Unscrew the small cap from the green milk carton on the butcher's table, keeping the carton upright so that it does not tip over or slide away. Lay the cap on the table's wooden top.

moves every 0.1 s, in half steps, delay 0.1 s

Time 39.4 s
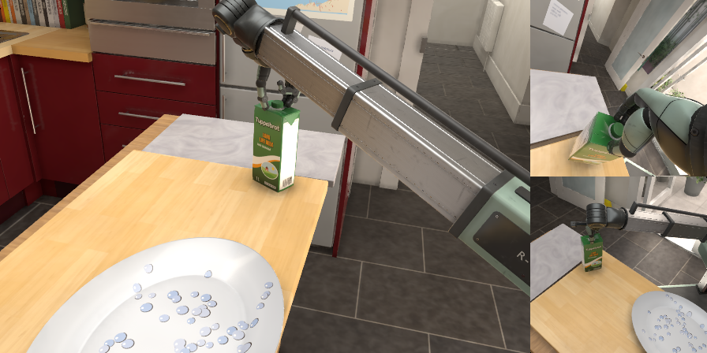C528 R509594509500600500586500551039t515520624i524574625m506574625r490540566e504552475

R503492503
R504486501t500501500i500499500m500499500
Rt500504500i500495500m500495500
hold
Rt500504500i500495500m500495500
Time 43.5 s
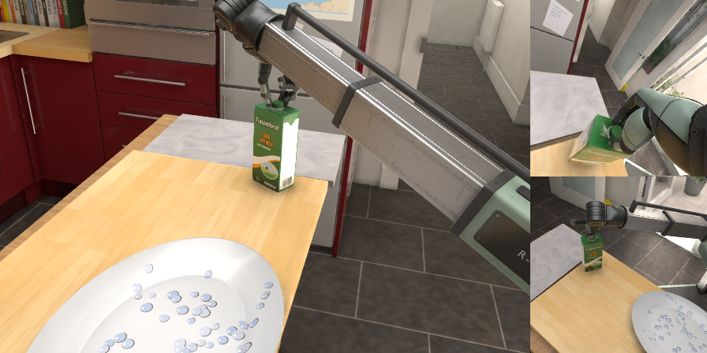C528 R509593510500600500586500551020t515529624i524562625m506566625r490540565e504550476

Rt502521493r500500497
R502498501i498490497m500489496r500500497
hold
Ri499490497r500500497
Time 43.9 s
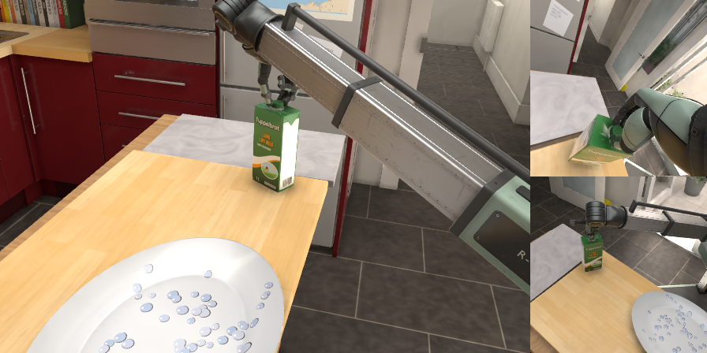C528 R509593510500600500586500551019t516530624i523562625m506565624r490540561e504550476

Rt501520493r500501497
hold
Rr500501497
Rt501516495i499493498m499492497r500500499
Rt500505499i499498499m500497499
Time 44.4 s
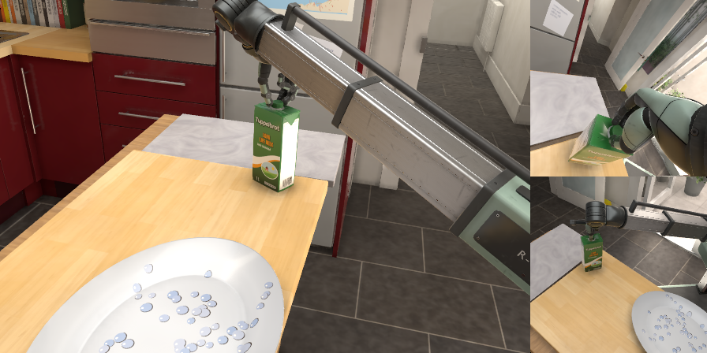C528 R509593510500600500586500551020t516529624i524562625m506566625r490541557e504550476

Rt500499500i500501500m500501500r500500502
hold
Ri500501500m500501500r500500501
Rt500499500m500501500
Rt500497500i500503500m500503500
Rt500497500i500504500m500503500
Ri500503500
Ri500503500r500499503
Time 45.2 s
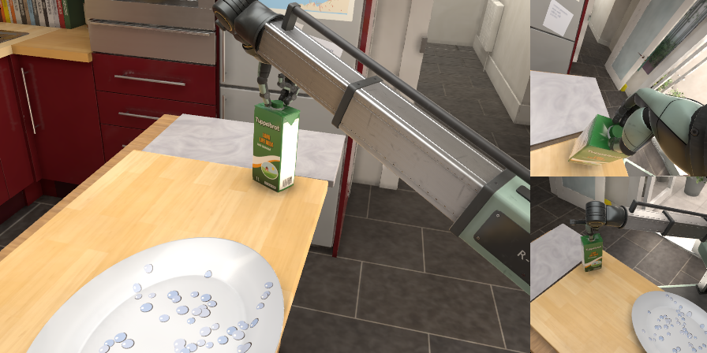C528 R509593510500600500586500551029t515525624i524567625m507570625r490541559e504550476

Rt500499500i500503500r500499505
R503498500r500499506
Rt500501500i500499500m500499500r500500505
Rt500504500i500496500m500496500
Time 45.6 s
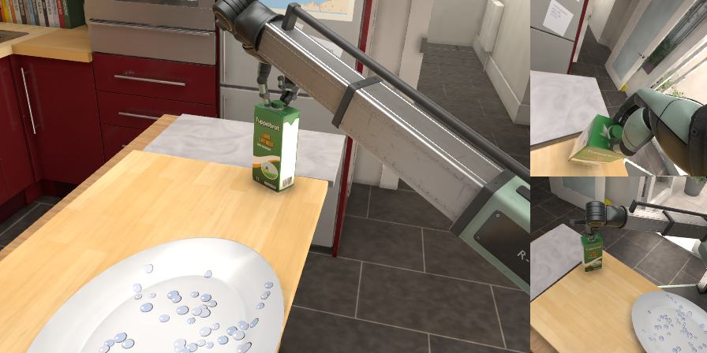C528 R509593510500600500586500551031t515524624i524569625m507570625r490540565e504550476

R503500500
Ri500496500m500496500
Rt500498500i500496500m500496500
R502498501i500496500m500496500
Ri500496500m500501500
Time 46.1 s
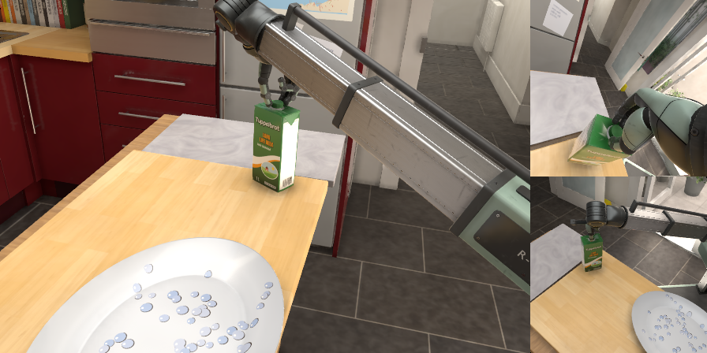C528 R509593509500600500586500551024t516526624i524564625m507565625r490540566e504550475

Ri500495500
Rt500501500i499500500m500499500
Rt500507499i499497499m499495499r500500498
Rt500511498i499496498m499493498r500500497
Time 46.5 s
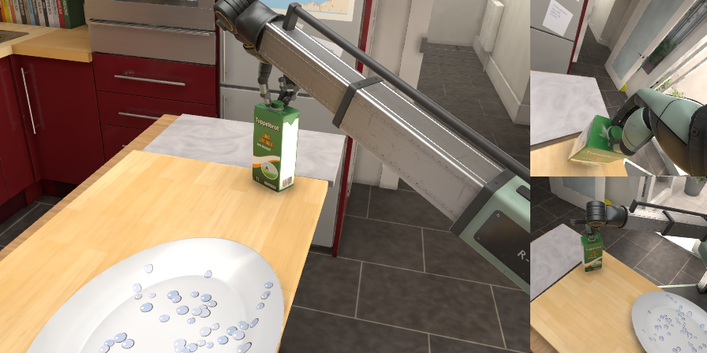C528 R509593510500600500586500551024t515525624i524562626m507565625r490540566e504550475

Rt500511498i499495498
Rt501512497i499494498m500494498r500500497
Rt501514496i499493498m500492497r500500497
hold
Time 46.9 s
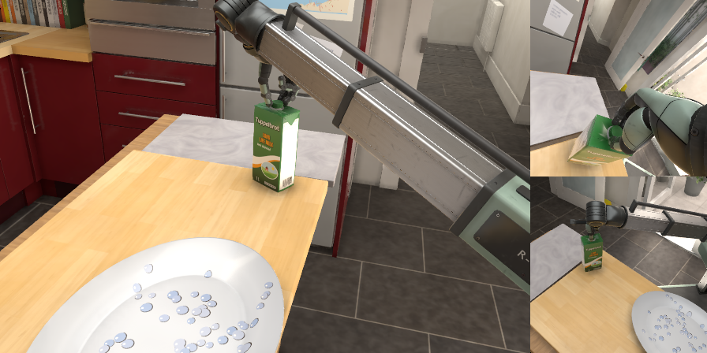C528 R509593510500600500586500551020t516528624i524561625m506564625r490540563e504550476

Rt500515496i498491498m500490497r500500497
hold
Ri498491497r500501497
Rt501517495r500501497
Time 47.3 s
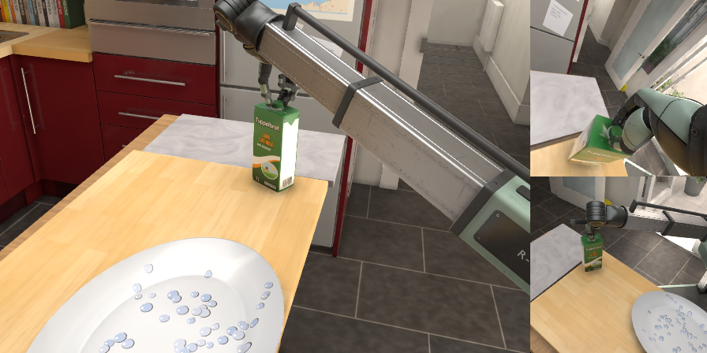C528 R509593510500600500586500551019t516528624i524560625m506563625r490540559e504550475

Rt500509498i499496499m500495498r500500499
Rt500501500i500501500m500501500r500499502
Rt500499500
Ri500501500m500501500
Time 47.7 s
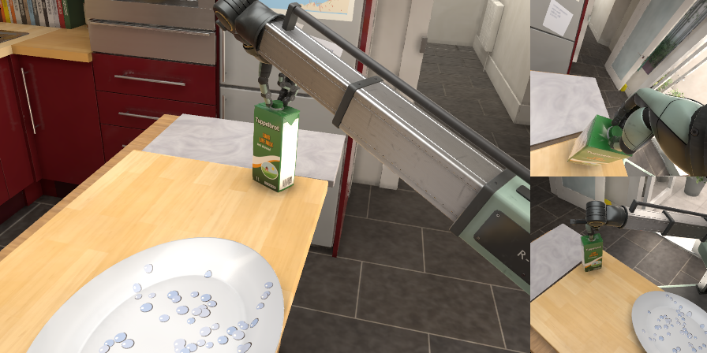C528 R509593510500600500586500551022t516527624i524562626m506565626r490540559e504550475

Rt500499500
Rt500499500i500501500m500501500
Rt500495500i500505500m500505500
Ri499509499m500506499r500500503
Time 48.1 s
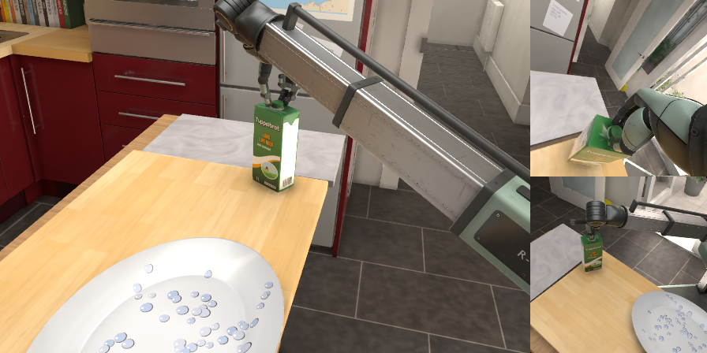C528 R509593510500600500586500551024t516525624i524563626m506566626r490540560e504550475

Rt500497500m500504499r500500505
Rt499501500i500503500m500501500r500500505
hold
R501498498r500500502
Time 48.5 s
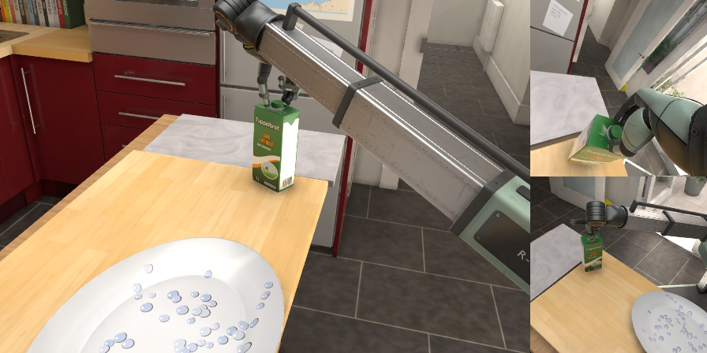C528 R509593509500600500586500551033t515523624i524571625m506571625r490540565e504550475

Rt500504500i500498500m500497500
Rt500505500i500495500m500495500
R503500500i500495500m500495500
Rt500504500i500495500m500495500
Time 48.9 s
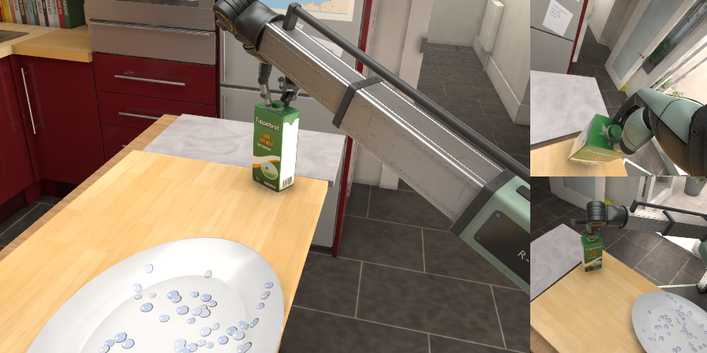C528 R509593509500600500586500551025t515527624i524566625m506566626r490540566e504550475

Rt500499500i500495500m500494500
Ri500495500m500499500
Rt500506498i500498499m500498498
Rt501516496i499496498m500495497r500501498
Rt502522494i498493497m499491496r500500497
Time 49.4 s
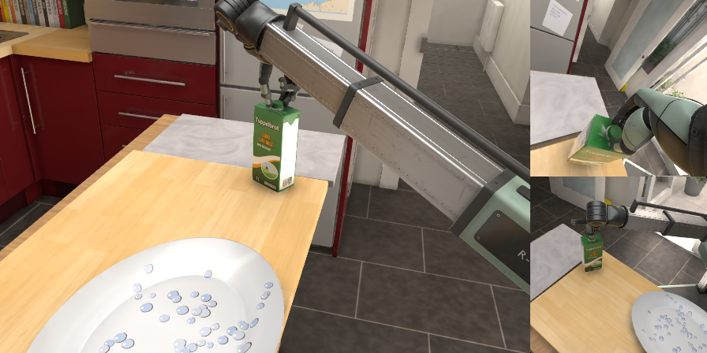C528 R510593509500600500586500551022t515527624i524564625m507564625r490540566e504550475

R500498500t502516496i499493498m499493498
Rr500500497
Rr500500497
hold
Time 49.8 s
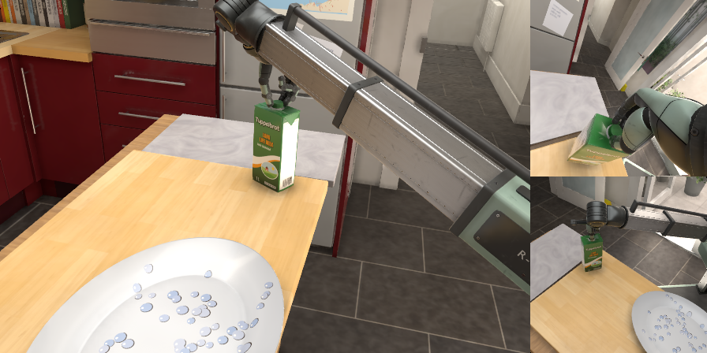C528 R509593509500600500586500551020t515529624i524564625m506564625r490540562e504550475

Rm500493497r500501497
hold
hold
Rt501507498i499496499m500496499
Rt500501500i500500501m500500501r500499501
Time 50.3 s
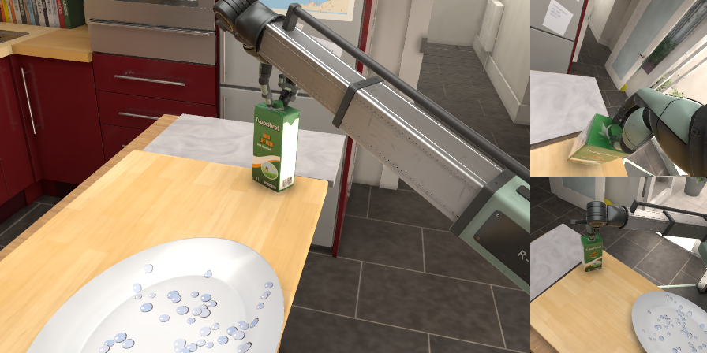C528 R509593509500600500586500551023t515527624i524565625m506565625r490540560e504550475

Rt500499500i500501500m500501500
hold
Rt500499499i500501499m500501499
Rt500499500i500501500m500501500
Rt500497500i500504500m500504500
hold
Rm500503500r500500502
Rr500500504
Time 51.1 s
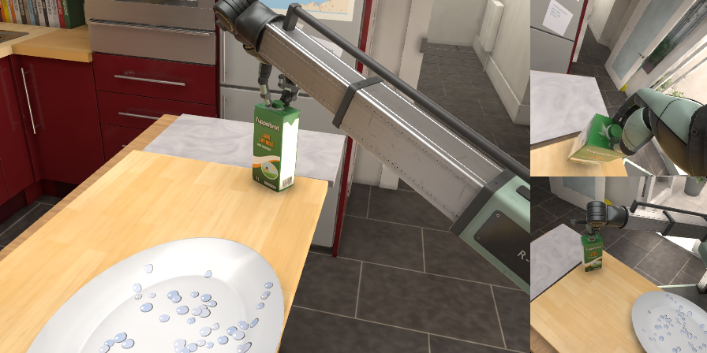C528 R509593509500600500586500551030t515525624i524569625m506569625r490540560e504550475

Rr500500505
R500498503r500500504
hold
Ri499501500
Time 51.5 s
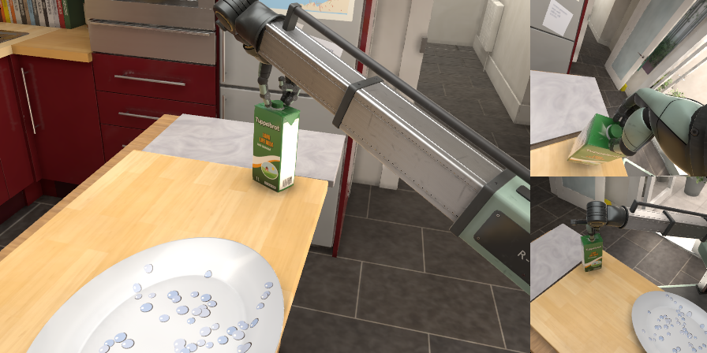C528 R509593509500600500586500551031t515524624i524569625m506570625r490540565e504550475

Rr500500501
hold
R502500501
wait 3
Rt500503500i500497500m500496500
Rt500504500i500495500m500495500
Rm500495500
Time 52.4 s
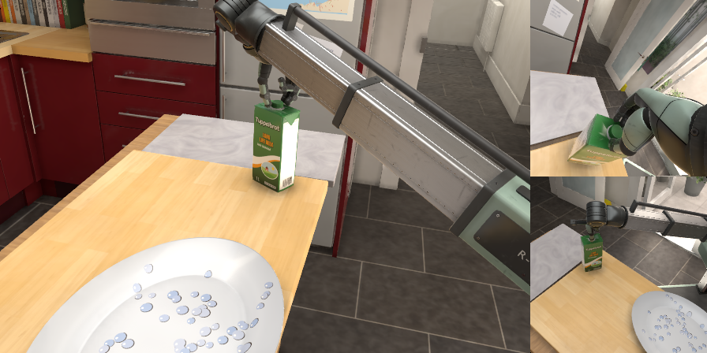C528 R509593509500600500586500551026t515526624i523568625m506567625r490540566e504550475

Rt500503500i500495500m500495500
Rt500499500i500495500m500499500
Ri500495500
Rt500505499i500498499m500496498
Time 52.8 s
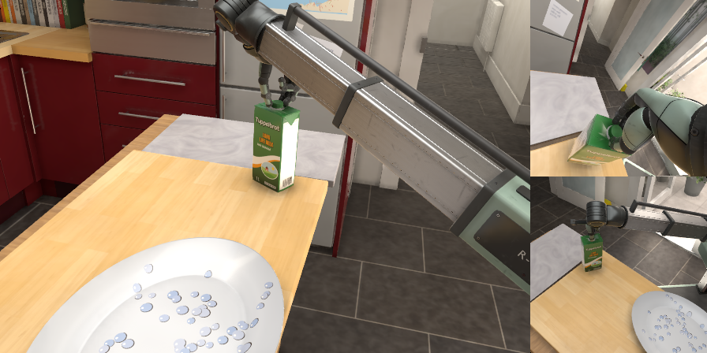C528 R509593509500600500586500551023t515526624i524563626m506565626r490540566e504550475

Rt501514497i499496498m500493497r500500497
hold
Rt501515496i499494498m500492497r500500497
Ri499493498r500500497
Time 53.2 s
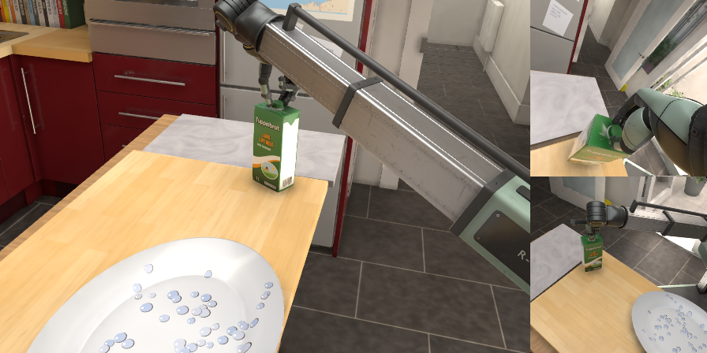C528 R509593509500600500586500551020t515528624i524563625m506564625r490540563e504550475

hold
Rr500500497
Rr500501497
hold
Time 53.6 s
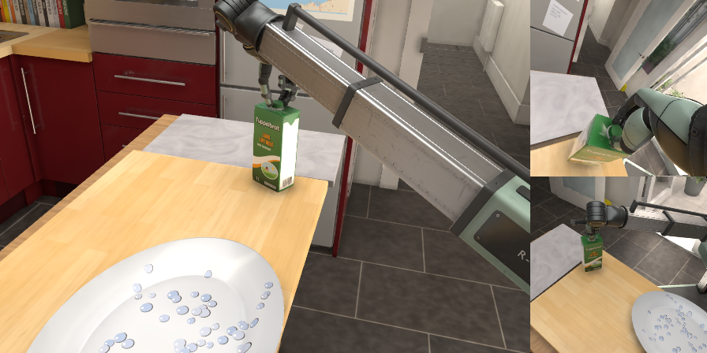C528 R509593509500600500586500551020t515529624i524563625m506564625r490541560e504550475

Rr500501497
Rt502517495i499492498m500490497
R502502501t502523492i498489496m500488495r500501498
R502506501t502524492m500487495
